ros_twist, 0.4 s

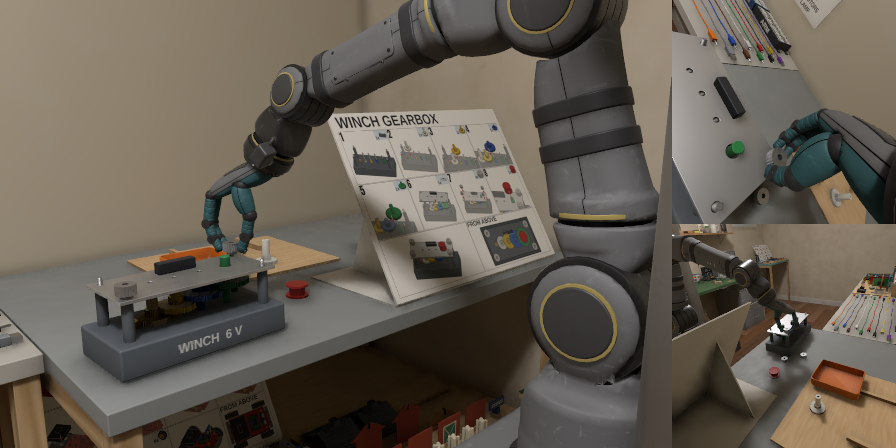R 510 94 102, -1 0 -100, 93 36 -1, 18, tips 12 25 104, 20 56 105, 5 55 105. Base. Camera -160 508 290, 73 -65 -20, -67 -75 -1

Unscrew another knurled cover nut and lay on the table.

twist: {linear: {x: -0.001, y: 0.001, z: 0.002}, angular: {x: -0.01, y: 0.01, z: -1.71}}
gripper: {position: 0.023}
thumb: {thumb_x: 0.000, thumb_y: -0.005, thumb_z: 0.000}
index: {index_x: 0.000, index_y: 0.007, index_z: 0.000}
middle: {middle_x: 0.000, middle_y: 0.006, middle_z: 0.001}
cmd_vel: {linear: {x: 0.000, y: 0.000}, angular: {z: 0.000}}
